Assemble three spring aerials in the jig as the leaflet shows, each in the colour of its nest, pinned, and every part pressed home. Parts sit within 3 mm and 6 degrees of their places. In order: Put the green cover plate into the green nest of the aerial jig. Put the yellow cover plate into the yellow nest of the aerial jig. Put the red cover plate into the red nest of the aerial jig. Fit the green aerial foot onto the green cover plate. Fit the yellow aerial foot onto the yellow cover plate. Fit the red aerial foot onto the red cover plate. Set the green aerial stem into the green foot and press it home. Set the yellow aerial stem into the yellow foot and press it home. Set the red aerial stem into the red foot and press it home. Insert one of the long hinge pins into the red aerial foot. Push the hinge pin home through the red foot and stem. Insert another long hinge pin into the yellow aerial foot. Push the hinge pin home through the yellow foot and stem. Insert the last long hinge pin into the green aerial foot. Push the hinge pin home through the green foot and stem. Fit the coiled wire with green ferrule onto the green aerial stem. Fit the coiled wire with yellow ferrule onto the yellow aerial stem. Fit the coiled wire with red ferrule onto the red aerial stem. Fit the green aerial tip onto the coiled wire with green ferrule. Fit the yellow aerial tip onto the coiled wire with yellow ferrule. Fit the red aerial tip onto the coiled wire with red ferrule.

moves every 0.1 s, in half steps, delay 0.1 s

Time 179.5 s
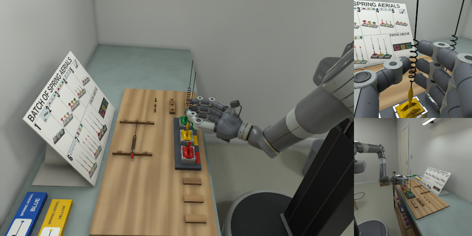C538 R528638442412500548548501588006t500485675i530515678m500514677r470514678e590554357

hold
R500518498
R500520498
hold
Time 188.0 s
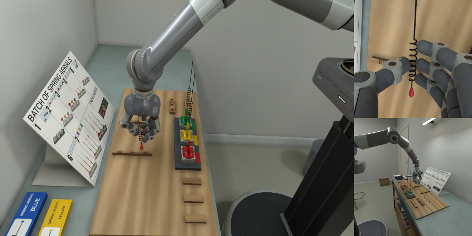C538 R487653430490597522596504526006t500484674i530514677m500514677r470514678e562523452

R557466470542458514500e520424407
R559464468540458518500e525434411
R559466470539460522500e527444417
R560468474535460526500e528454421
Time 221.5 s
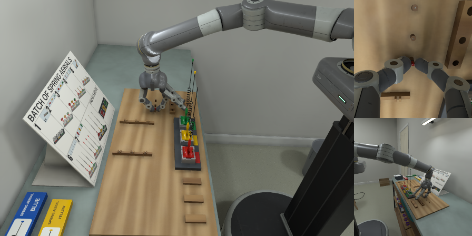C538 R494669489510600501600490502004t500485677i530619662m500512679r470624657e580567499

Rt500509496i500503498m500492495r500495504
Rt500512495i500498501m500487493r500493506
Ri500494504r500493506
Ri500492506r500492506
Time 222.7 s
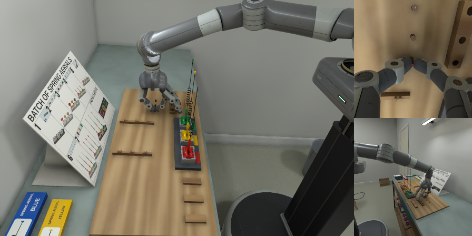C538 R494668489510600501600490502001t500486676i530599675m500510678r470601673e580566499

R500440500i500498501r500495502e509470511
R504418498e512454515
R505404493
R507396493
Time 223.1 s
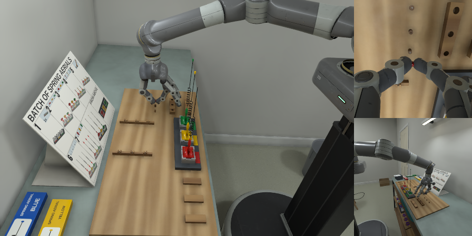C538 R494654489509600501600491502001t500486676i530597676m500510678r470595676e582556502

R509398491
R509396491e512440503
R509396491e514444501
R509396491e512438495
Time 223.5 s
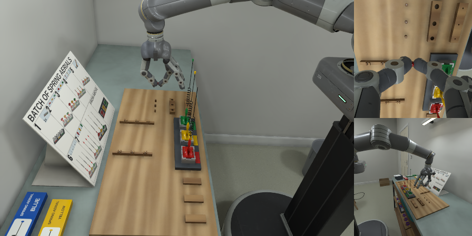C538 R496631487509600501600491502001t500486676i530597676m500510678r470595676e586542503

R507396489e511440491
R507398489e511442489
R509398491e511442487
R509396491e510442483
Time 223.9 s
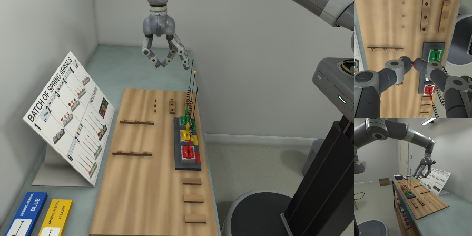C538 R498609485509600501600491502001t500486676i530597676m500510678r470595676e589528502

R511402487e510446481
R518428462498502498500e512452485
R527460433498508498500e515458488
R535484414500518498500e517458486
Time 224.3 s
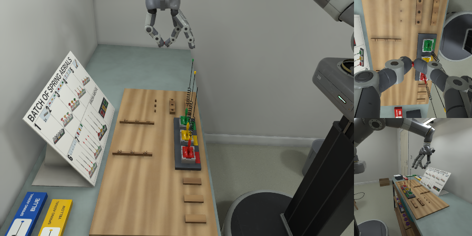C538 R502590479509600500600491501001t500486676i530597676m500510678r470595676e592517499

R538498405500528498500e514458482
R540504403500534500500e512458481
R538504403500534500500e510460479
R538504403498534498500e507460473
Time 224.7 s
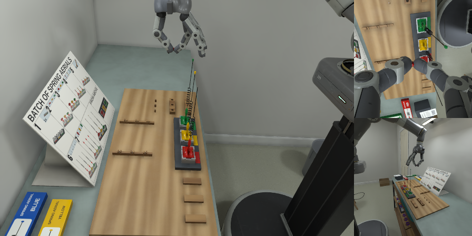C538 R510590458509600499597491479001t500486676i530597676m500510678r470595676e596508494

R538504403498534498500e505462469
R538504403498534500500e505462467
R540502403498532500500e504462465
R538502405498532500500e502464464
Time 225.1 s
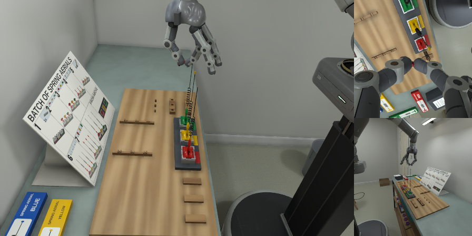C538 R519591437508600496589491455001t500486676i530597676m500510678r470595676e597499487

R535504414498530500500e495480472
R526514439500522498500e489506493
R515522466498512498500e486516503
R505516487e492510505
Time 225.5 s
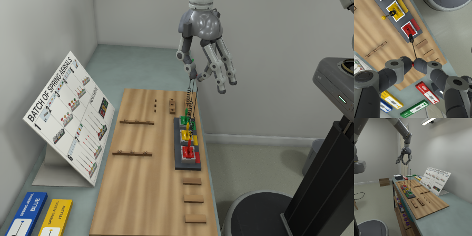C538 R526593421508600495578491439001t500486676i530597676m500510678r470595676e595497483

hold
hold
hold
hold
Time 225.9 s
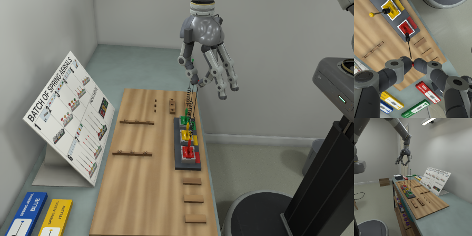C538 R526594420508600494578490438001t500486676i530597676m500510678r470595676e595498484

hold
R500506502
R502512504
R500514502
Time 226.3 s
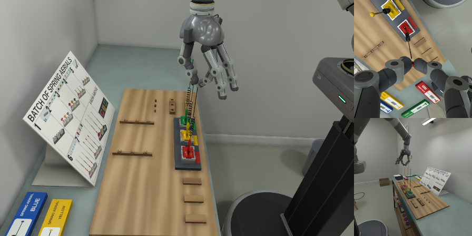C538 R526595421508600494578490438001t500486676i530597676m500510678r470595676e595498484

R500512500
R500510498
R500506498
R498506500
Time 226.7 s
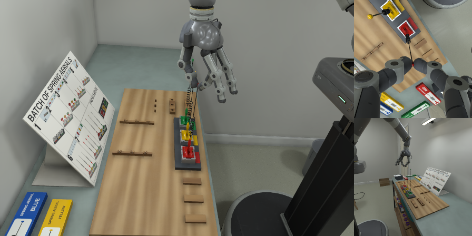C538 R526598421508599494578490438001t500486676i530597676m500510678r470595676e594499484

R500506500
R500504500
hold
hold
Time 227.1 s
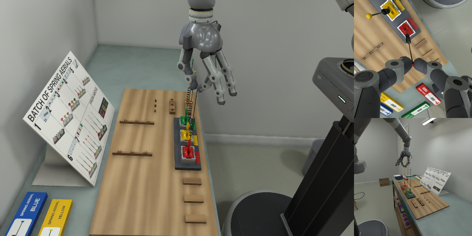C538 R526599421508599494578490438001t500486676i530597676m500510678r470595676e594499484

hold
R500506500t500515493i500500499m500480490r500502499
R500510500t500518491m500474486r500501500
R500508500t500518491i500499500
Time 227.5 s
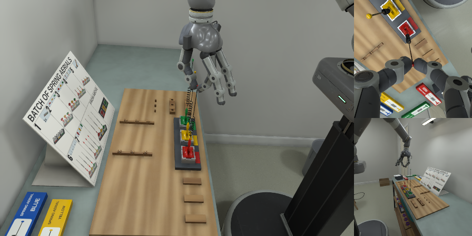C538 R526599421508599494578490438000t500487675i530596676m500510677r470596676e593500484

Ri500499501m500473486r500499501
Ri500498501
hold
Rt500513495i500499500m500479490
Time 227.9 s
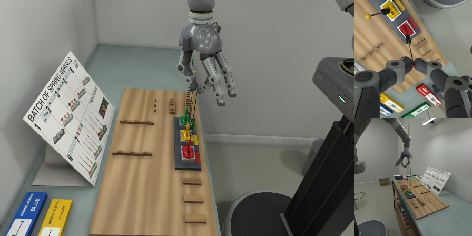C538 R526600421508599494578490438000t500488675i530595676m500510677r470595676e593500484

R500504500t500504498i500501500m500493497
Rt500499500m500501500r500501500
R500504500502500500500t500498500m500502500
Rt500496500m500502500
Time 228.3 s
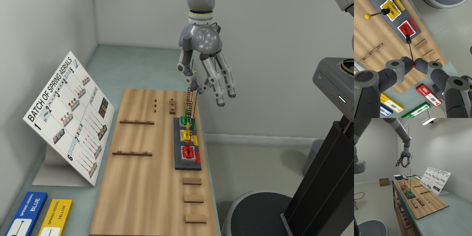C538 R526600421508600494578490438002t500487675i530596676m500512678r470596676e593500484

Rt500495500m500503500
R502496500t500486501i500514492m500513500r500513492
R502474500t500479501i500520488m500520500r500515491e510492503
R502450504t500473501i500521486m500526500r500516490e520482500
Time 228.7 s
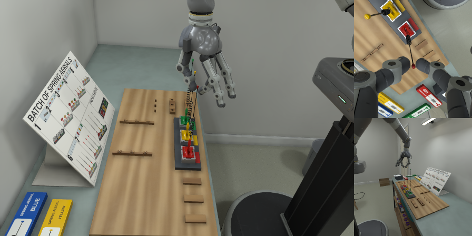C538 R526599421508600494578490438017t500479675i530602673m500520678r470602673e594499484

R512436519t500471500i500516489m500528500r500516489e539470504
R524430536t500474500i500510492m500525500r500514490e555464510
R536436553i500506495r500510492e563476529
R543446564i500503497e562502554
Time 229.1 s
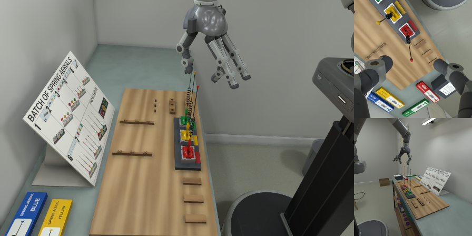C538 R530585426507600494578491438079t500448676i530622659m500551678r470622660e605493487

R545452566i500502498r500502498e556528570
R541456562r500503497e544550576
R533466549e525562568
R524474536e506566558
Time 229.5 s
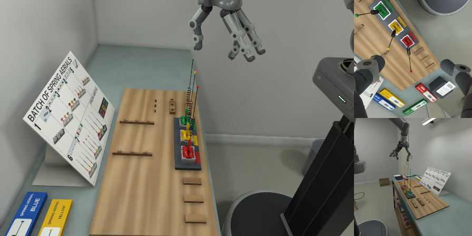C538 R539575440506600494578491438090t500442676i530624657m500556678r470622659e615502503

R512488519e498546534
R503498506
hold
hold
